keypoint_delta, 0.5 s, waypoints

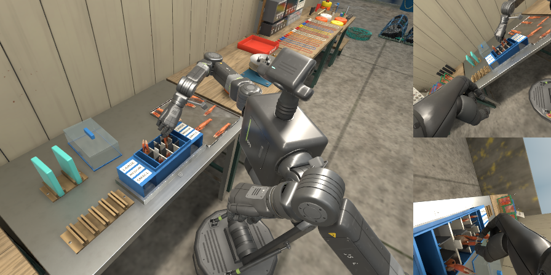R -127 718 782, -43 90 6, -15 0 -99, 5, tips 15 32 124, 16 59 125, 6 44 67, -10 42 59, -21 40 54. L 126 516 294, 0 100 0, 83 0 -56, 9, tips 15 -30 124, 16 -65 126, 6 -43 74, -10 -40 66, -21 -40 59. Base. Camera 1753, 5 68 73, 100 -7 0

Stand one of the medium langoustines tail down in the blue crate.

R513378499491495497493495507t501505499i501494498m500500500r500500500l500500500 L500500500503500497496500502t500500500i501500500m500500500r500499500l500500499 B500500500
